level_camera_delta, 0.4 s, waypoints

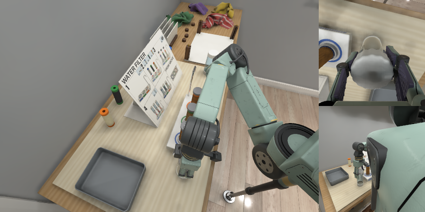R 81 567 153, 0 100 0, -18 0 -98, 57. Base. Camera 685, -2 81 59, 100 2 0

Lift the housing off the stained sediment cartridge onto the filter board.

R500501500500500500515 B500500500
